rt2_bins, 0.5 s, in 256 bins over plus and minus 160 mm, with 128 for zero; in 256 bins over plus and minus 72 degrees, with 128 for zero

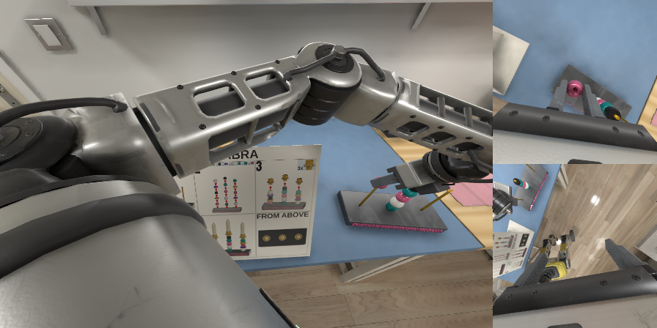R 346 -313 523, 0 0 -100, 0 -100 0, 110. L 532 -7 154, 21 37 -91, 87 -49 0, 29. Base. Head 44 48. Camera 97 55 516, 48 47 -74, 70 -72 0

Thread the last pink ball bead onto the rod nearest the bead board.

0 128 128 128 128 128 128 0 128 128 65 128 128 128 210 128 128 128 128 128
